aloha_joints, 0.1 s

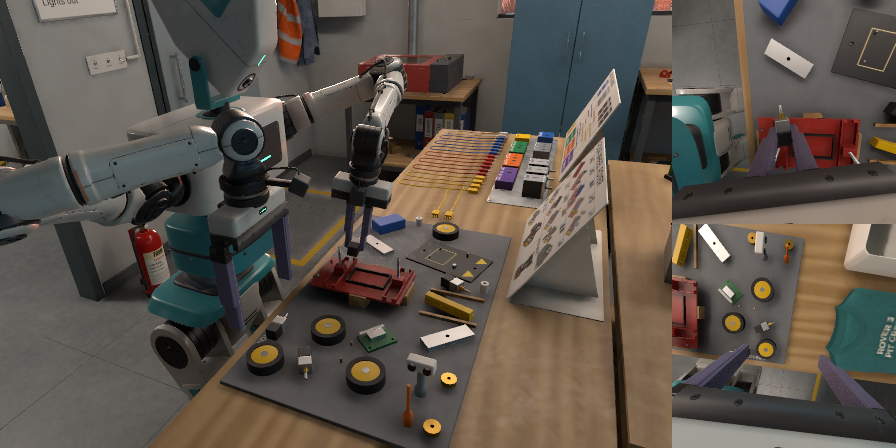R joints 145 66 -122 122 -63 95 -128, 340 -294 222, 0 0 -100, 0 -100 0, 128. L joints 112 34 -110 121 111 -75 -3, 321 108 96, -15 -2 -99, 98 12 -15, 24. Torso joints 370. Base. Camera 732 -789 658, -41 79 -46, 90 43 -5
[1.951, 0.589, -1.919, 2.113, 1.933, -1.309, -0.044, 0.19, 2.523, 1.150, -2.132, 2.137, -1.099, 1.663, -2.239, 1.00, 0.370, 0.000, 0.000, 0.000]

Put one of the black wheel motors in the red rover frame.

[1.926, 0.540, -1.899, 2.129, 1.928, -1.303, -0.087, 0.00, 2.523, 1.148, -2.132, 2.137, -1.098, 1.662, -2.238, 1.00, 0.370, 0.000, 0.000, 0.000]
